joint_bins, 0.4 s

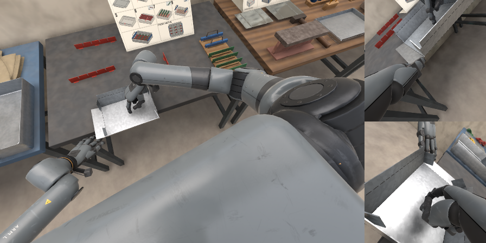R joints 36 33 -51 90 64 -65 -35, 527 -59 822, -3 -17 -99, 12 98 -17, 0, tips 36 77 94, 30 110 121, 6 40 65, -13 37 60. L joints 1 67 -52 122 18 -44 45, 392 221 792, -14 6 -99, -91 38 15, 26, tips 58 -103 74, 33 -138 102, 6 -153 101, -22 -144 97. Torso joints 726. Base. Camera 97 -30 1458, 37 -21 -91, -50 -87 0

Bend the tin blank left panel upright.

128 128 128 128 128 128 128 0 128 128 128 128 128 128 128 128 128 128 128 128 159 152 112 125 185 156 66 72 128 128 128 128 127 126 128 128 128 128 128 128 128 128 128 128
